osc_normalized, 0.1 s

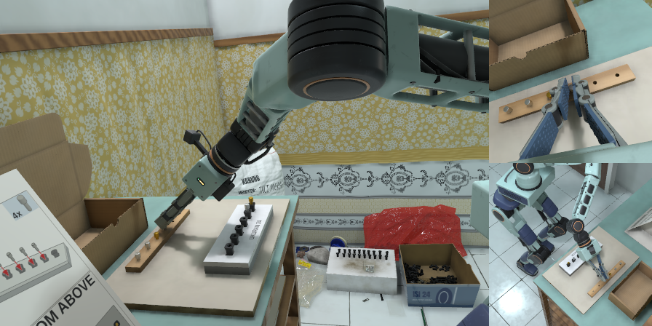R 638 -276 52, 71 -25 -65, -34 -94 -1, 9. Base. Camera 456 513 396, 1 -96 -29, -99 2 -11

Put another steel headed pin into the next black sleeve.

[0.000, 0.000, 0.025, 0.000, 0.000, 0.000, 1.00, 0.000, 0.000, 0.000]
